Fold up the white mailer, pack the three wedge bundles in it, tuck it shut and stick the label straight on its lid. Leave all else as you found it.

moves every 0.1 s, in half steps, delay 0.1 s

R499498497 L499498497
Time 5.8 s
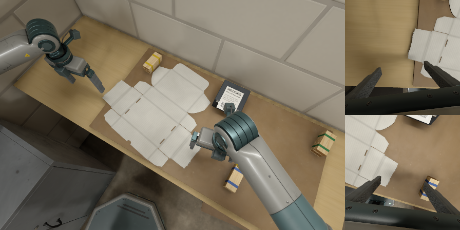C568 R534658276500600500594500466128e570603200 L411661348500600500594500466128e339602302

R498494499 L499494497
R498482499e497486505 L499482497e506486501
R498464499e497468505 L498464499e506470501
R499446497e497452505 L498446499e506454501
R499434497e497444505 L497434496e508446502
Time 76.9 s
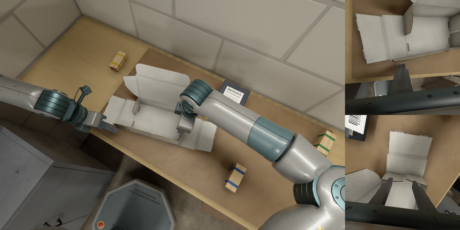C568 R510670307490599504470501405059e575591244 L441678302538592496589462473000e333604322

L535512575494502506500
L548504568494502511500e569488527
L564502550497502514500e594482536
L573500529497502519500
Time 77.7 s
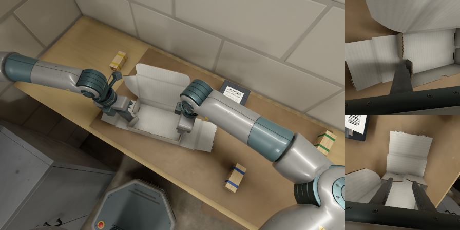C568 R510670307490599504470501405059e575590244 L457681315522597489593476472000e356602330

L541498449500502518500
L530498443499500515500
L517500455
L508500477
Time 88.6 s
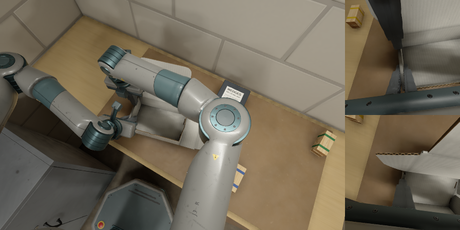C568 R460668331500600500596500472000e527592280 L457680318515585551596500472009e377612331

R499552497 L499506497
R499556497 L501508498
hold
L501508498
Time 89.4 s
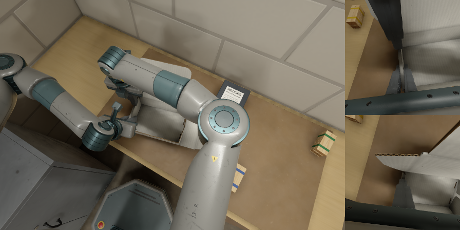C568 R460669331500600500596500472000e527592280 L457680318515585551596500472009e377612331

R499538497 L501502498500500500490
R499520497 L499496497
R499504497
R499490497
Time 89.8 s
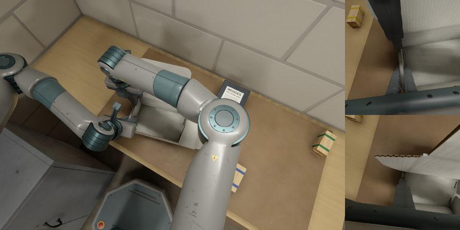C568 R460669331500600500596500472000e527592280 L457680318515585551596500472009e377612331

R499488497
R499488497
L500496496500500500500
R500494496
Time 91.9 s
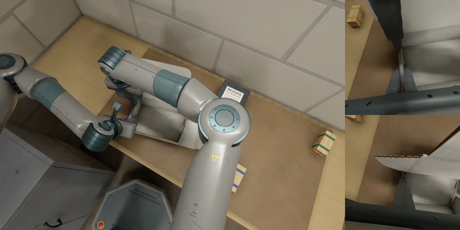C568 R460669331500600500596500472000e527591280 L457680318515584552596500472009e377613331

L501506498
hold
hold
hold
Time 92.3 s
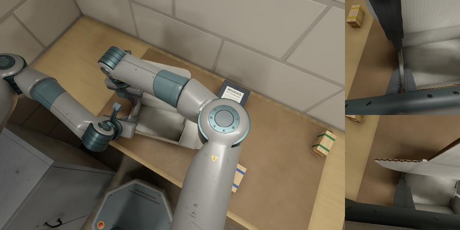C568 R460669331500600500596500472000e527591280 L457681318515584552596500472009e377613331

hold
R501530498
R501510498
R501488498
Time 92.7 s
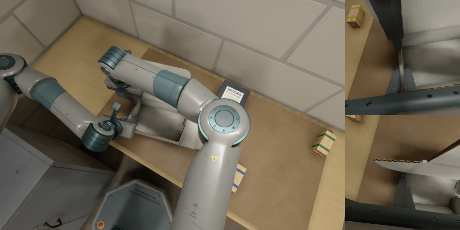C568 R460669331500600500596500472000e527591280 L457681318515584552596500472009e377613331

R507468495
R545454483
R588448465
R624456450
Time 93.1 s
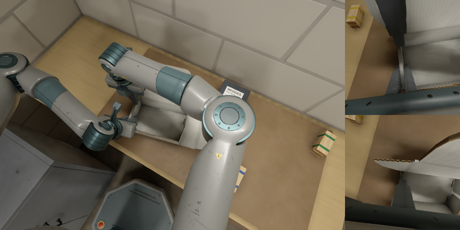C568 R465664329500600500596500471000e533588277 L457681319515585551596500472009e378613331

R639464442502500505500
R642476437502500510500
R641486434504500514500
R640494432505500516500e639516383
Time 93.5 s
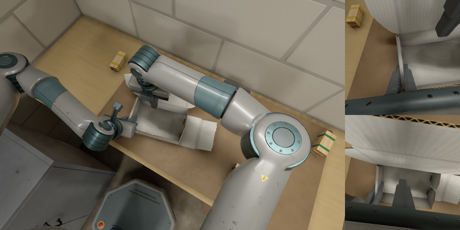C568 R488659321496600502596505471000e555586264 L457681319515585551596500472009e377613331

R637496432504500518500e629518376
R636502431505500521500e620524367
R635508433505500521500e611530359
R637518434505500521500e599536355
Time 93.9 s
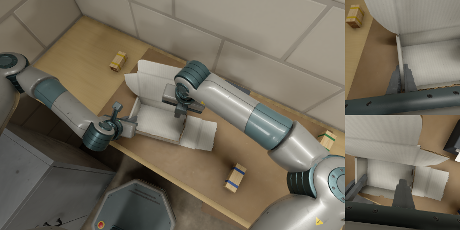C568 R507659312486599504595515472000e571588249 L457681319515585551596500472009e377613331

R634526435507500522500
R633534437507500522500
R629540439507500522500
R619554445505500516500
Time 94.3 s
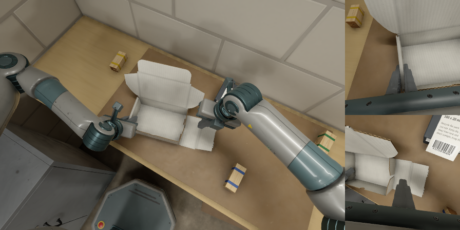C568 R529663302474596508592527473000e587594225 L457681318515585551596500472009e377613331

R603566455502500513500
R578566469
R554560479
R529540488
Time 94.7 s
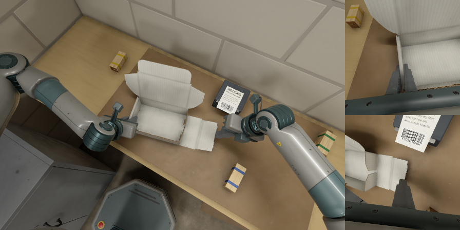C568 R546674295467594509590535473000e593603207 L457681318515585551596500472009e377613331

hold
hold
hold
hold
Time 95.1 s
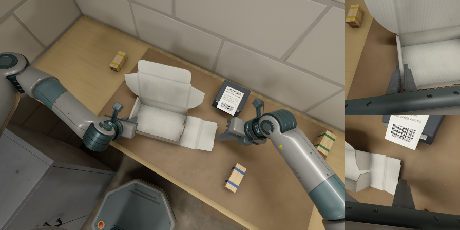C568 R548677294467594509590534473000e593604206 L457681318515585551596500472009e377613331

R498498499
hold
hold
R496498498
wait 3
R497520501e497504510 L498504499500500500490
R495540504e496512512
R494546503
R491538504
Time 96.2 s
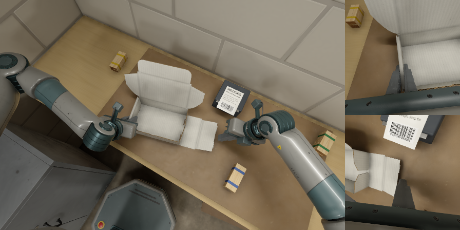C568 R548681294467594509590534473000e593605207 L457681318515585551596500472009e378613331

R486520504
R479506505502500501500
R477494506506500514500
R477482506510500528500
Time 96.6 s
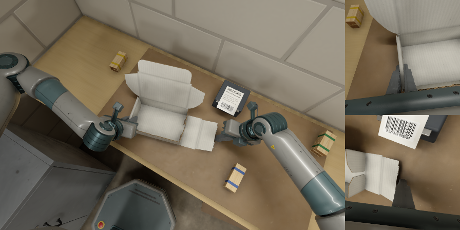C568 R546685295467594509590534473000e592606208 L457681318515585551596500472009e378613331

R477474506512500533500
R469468506511500531500 L496504498
R452470513507500522500
R436472518504500514500
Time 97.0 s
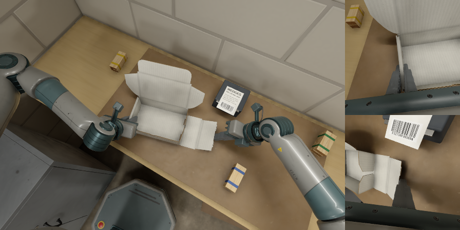C568 R543682296453587514584549475000e593609205 L457681318515585551596500472009e377613331

R423470522504500514500
R418464522507500513510e493500526
R422450520513506509500
R425440517520514501513
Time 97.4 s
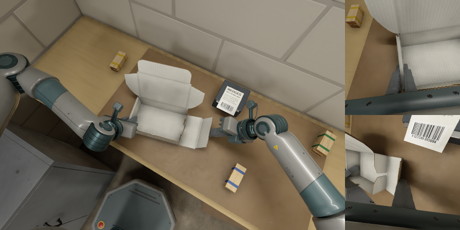C568 R531676300445582517579557477009e592609207 L457681318515585551596500472009e377613331

R427438514527520496500
R428446512531524492509
R424468512532524490500
R422490511532524490503
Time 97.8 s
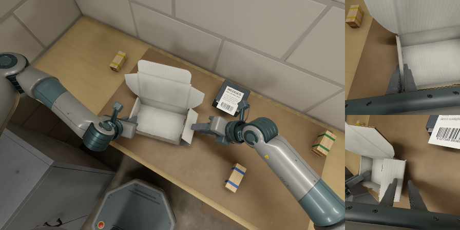C568 R522668302449580531578558477031e593606205 L457681318515585551596500471009e377613331

R430508508533524488500
R441518505532522483505
R456520502521516473500
R468516501512512461500
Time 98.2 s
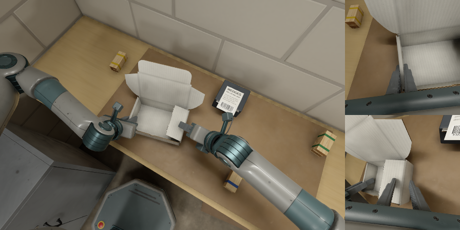C568 R510668304463576554579556476039e592610206 L457681318515585551596500471009e377613331

R477518501502508454500e469506597
R486524501498506449500e460500610
R492530503496504448500
R493536501493502449500
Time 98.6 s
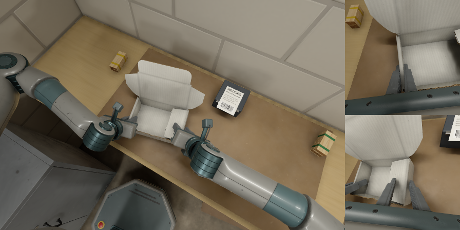C568 R507670303481580557588539474040e589611217 L457681318515585551596500471009e377613331

R497542501489502451500
R500544500487500457494
R505538498487500464500
R506532497489500474490
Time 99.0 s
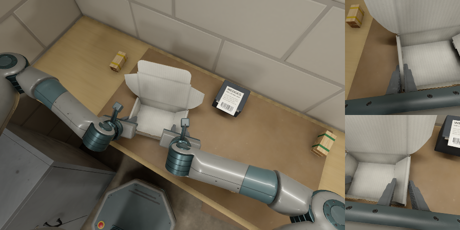C568 R507676304507584554595510472034e579611237 L457681318515585551596500472009e377613331

R514522496493500483500
R514514494495500493490
R514508494496500498490
R514508494496500498490
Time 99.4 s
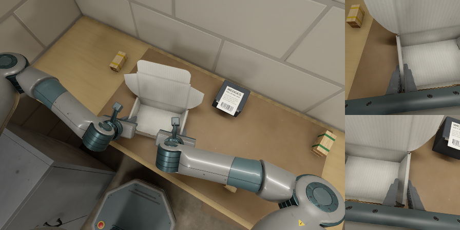C568 R508679303514584552596502472023e577612239 L457681318515585551596500472009e377613331

hold
R509508496496500495490
hold
R508508497497500494500
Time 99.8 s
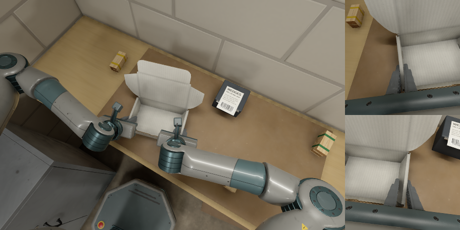C568 R508679303513584552596503472020e578612238 L457681318515585551596500472009e377613331

hold
hold
hold
R509504496
R509500496
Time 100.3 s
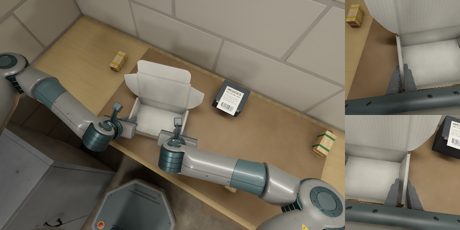C568 R508678303513584552596503472019e578612238 L457681318515585551596500472009e377613331

R509500496499500502500
R508500497501500507491
R506500497500500509491
R504502497500500504492
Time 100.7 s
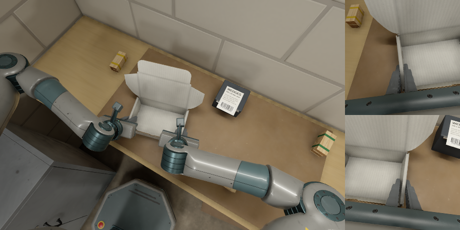C568 R509678303510584553596506472014e580612236 L457681318515585551596500472009e377613331

R501506498497500494494
R498510499496500486494
R498510499496500486494
R498510499496500491495
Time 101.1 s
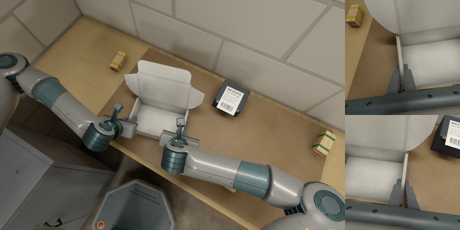C568 R510678303513585552596503471009e579612236 L457681318515585551596500472009e377613331

R498510499497498496495
R498510499498498499495
hold
hold
L501494498500500500519
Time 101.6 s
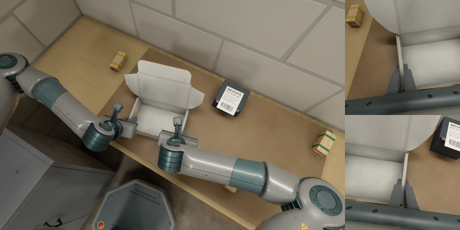C568 R510678303515585551596500472008e578611239 L457681318515585551596500472009e377613331

L504482497
L504456497
L504430500497498501500
L519406503489498503500
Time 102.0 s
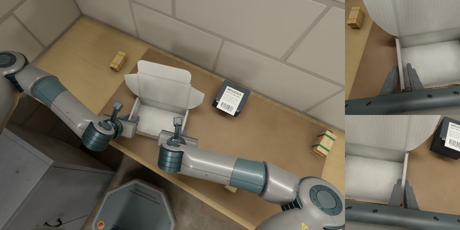C568 R510678303515585551596500472008e578611239 L458677318515585551596500472028e378611331

L540394510476498508500
L571412515457500513500
L602438517441500517500
R498510499 L628462511436500518500
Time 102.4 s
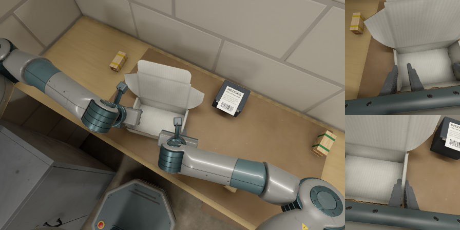C568 R510678303515584551596500472008e578611239 L467662321509594534596501472028e384598332

L646476502442500515472
L659484487454500510500
L665492474469500506500
L661502465480500503500
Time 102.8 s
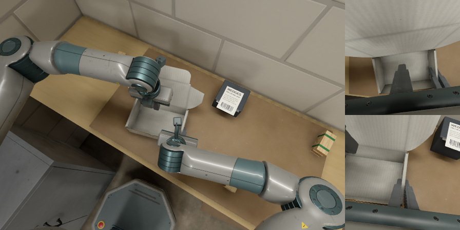C568 R510678303515585551596500472008e578611239 L488659321501600508596501472000e400597330

L653508463488502501500
L618524470493500501500
L573542482
L533550493
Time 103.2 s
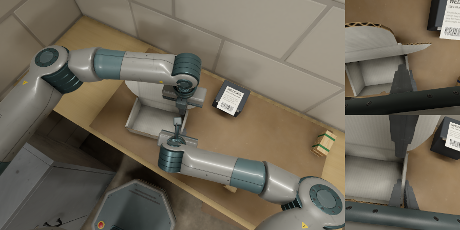C568 R510678303515585551596500472008e578611239 L512661315499600499596500472000e427598320

L510548498
L500538500
L498532499
L498524499
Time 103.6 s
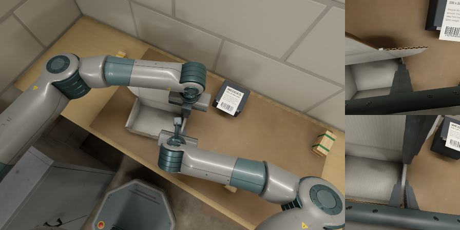C568 R510678303515585551596500472008e578611239 L514668315500600500596500472000e429601320

L497520501
L497522501
hold
hold
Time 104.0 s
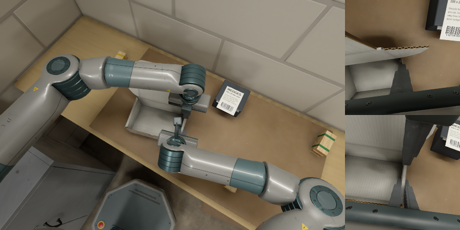C568 R510678303515585551596500472008e578611239 L514669315500600500596500472000e429602319

hold
R498510499500500500507 L497528501
R498512499 L497534501
L498540499
R498512499 L498544499
